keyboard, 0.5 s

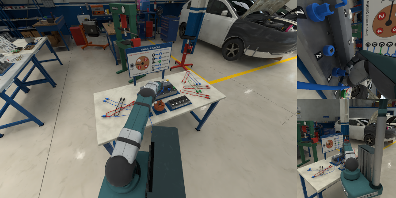R 148 725 882, 59 76 27, -41 -1 91, 13, tips 15 27 124, 15 67 125, 7 43 74. Base. Head -85 45. Camera 1628, 0 71 71, 100 0 0

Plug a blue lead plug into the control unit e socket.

> a12 r58 s6 q1 x1 index 0 -2 0
